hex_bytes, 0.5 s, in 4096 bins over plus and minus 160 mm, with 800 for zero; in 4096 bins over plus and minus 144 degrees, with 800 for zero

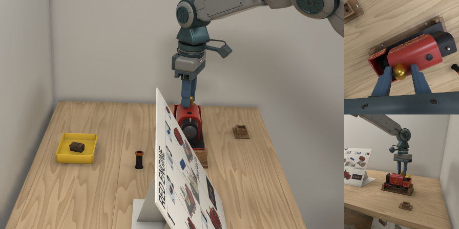R 67 551 1351, -1 100 0, -33 0 -95, 33. Camera 1499, 2 40 91, 100 -5 0

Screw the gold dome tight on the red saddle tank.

80A7EF8027FE8006B5B21
